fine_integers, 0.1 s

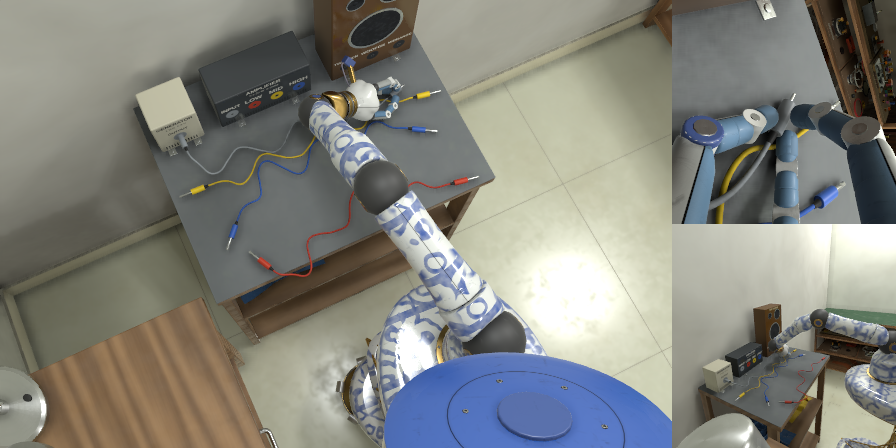R 680 -76 18, 19 -81 -56, -78 -47 42, 13, tips 0 -14 146, 12 7 147, -12 10 147. Base. Camera -1 332 1570, 27 -11 -96, -36 -93 0
67967,-7608,1790,20730,-8918,7118,1291,0,-1389,14642,1248,724,14685,-1158,961,14700,0,0,0

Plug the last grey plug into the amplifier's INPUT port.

67952,-7673,1587,20735,-8917,7116,0,0,-695,14387,395,222,14220,-361,162,14242,17,-1,-4
